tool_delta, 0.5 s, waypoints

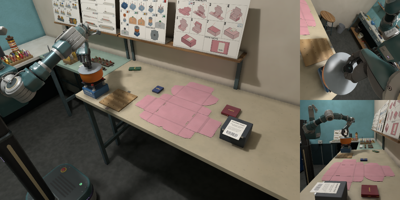R -455 605 1252, 0 100 0, -5 0 -100, 28, tips 15 24 124, 24 65 126, 6 68 125, -10 40 66, -21 39 60. Base. Camera 834, -6 60 80, 100 9 0

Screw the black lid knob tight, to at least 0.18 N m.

R499501500500500618483t501514497i498496498m500492498r500500496l501502496 B501499500
